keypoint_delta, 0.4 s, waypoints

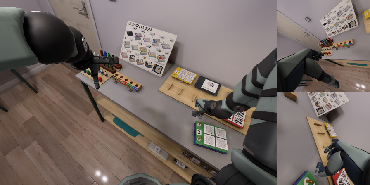R 307 572 339, 0 100 0, 12 0 99, 23, tips 13 15 91, 13 64 92, 5 36 62, -8 34 55. L -149 306 325, 0 100 0, 21 0 -98, 81, tips 13 10 103, 18 -89 104, 3 -89 105, -11 -90 102. Base. Camera 1458, 0 77 63, 100 0 0

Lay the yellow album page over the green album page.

R499499500499501495500501504t500500500i500500500m500500500r500500500 L499500500 B542432583
